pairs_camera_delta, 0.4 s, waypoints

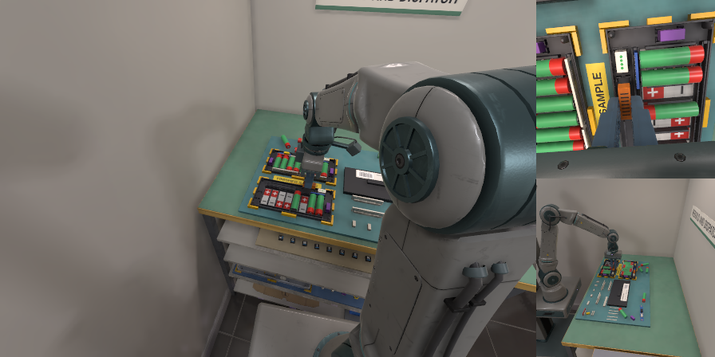R 116 9 635, 0 70 72, -26 69 -67, 11. Base. Camera 516, 0 -70 -72

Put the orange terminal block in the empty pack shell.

position x=+0 y=+2 z=+4 rotation rx=-0.5 ry=+0.3 rz=-0.4 grip=-3
